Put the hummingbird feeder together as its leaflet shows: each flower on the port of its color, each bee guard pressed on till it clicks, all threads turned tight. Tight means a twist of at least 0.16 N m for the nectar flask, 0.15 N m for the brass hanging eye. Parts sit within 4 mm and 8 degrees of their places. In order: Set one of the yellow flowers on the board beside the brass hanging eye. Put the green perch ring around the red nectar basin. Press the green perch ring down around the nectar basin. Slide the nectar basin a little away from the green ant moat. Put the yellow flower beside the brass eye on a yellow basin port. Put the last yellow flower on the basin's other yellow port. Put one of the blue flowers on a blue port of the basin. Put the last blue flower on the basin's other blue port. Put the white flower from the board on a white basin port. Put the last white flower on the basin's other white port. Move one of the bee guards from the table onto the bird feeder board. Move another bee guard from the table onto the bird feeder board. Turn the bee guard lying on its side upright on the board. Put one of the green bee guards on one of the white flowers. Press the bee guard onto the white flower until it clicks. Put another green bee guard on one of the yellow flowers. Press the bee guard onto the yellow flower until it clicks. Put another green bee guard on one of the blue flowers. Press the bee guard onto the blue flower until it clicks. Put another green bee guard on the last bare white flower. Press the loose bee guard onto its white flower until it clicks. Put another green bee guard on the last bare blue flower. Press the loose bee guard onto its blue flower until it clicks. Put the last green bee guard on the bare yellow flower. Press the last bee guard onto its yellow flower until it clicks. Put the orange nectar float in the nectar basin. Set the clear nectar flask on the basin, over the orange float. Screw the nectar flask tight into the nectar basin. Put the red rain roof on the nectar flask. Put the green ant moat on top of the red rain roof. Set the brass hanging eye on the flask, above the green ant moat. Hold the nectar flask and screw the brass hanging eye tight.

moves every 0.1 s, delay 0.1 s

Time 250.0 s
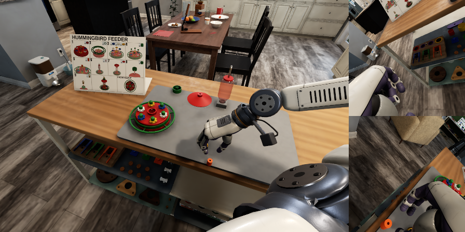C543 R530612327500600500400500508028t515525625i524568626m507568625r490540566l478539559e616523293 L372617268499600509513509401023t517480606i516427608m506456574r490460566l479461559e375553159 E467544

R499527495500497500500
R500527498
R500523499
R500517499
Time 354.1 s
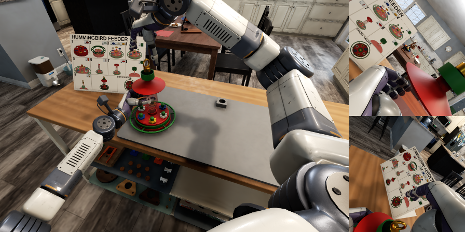C543 R474554382487598512430482569096t515488623i524603625m506606625r490540567l479539560e569551344 L473597386591500542542500409052t515489624i521423626m505422625r488422622l473425609e416602265 E467544

R498508506494504494500t500511501i500489500m500487500
R497514509490506491500t500515501i500489500m500487500
R497517509490506491500t500512500i500490499m500487500
R498517507494504493500t500512500i500488500m500488500
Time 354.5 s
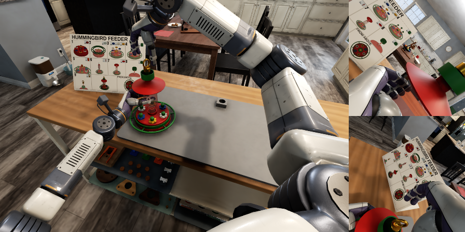C543 R474558384495600504433494574076t515501624i524592625m506593625r490540567l479539560e565550345 L473597386591500542542500409052t515489624i521423626m505422625r488422622l472425609e416602265 E467544

R499515503t500513500i500488500m500488500
R499514501t500513500i500488500m500488500
R500509501500500500500t500504500i500498500m500499500r500500499l500500499
R500504501t500499500i500499500m500499500
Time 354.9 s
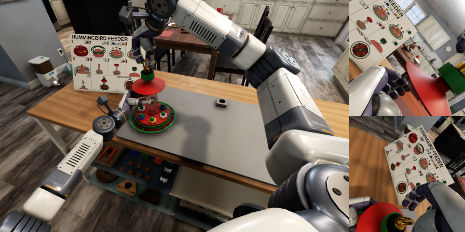C543 R474564385500600500434500575046t515517624i524577625m506578625r490540566l479539560e562551346 L473597386591500542542500409052t515489624i521423626m505422625r488422622l472425609e416602265 E467544

Rt500502500i500497500m500497500
hold
Rt500505500
Rt500508499i500496500m500497500
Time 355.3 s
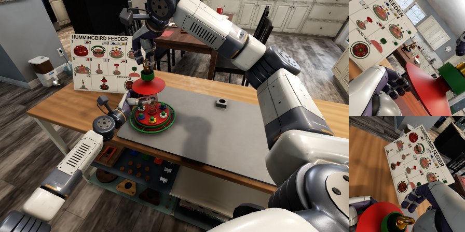C543 R474564385500600500434500575042t515518624i524575625m506575625r490540566l478539559e562551346 L473597386591500542542500409052t515489624i521423626m505422625r488422622l472425609e416602265 E467544

Rt500501500i500499500m500499500
Ri500501500
Ri500502500m500501500
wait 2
Rt500505500i500495500m500495500
Rm500495500
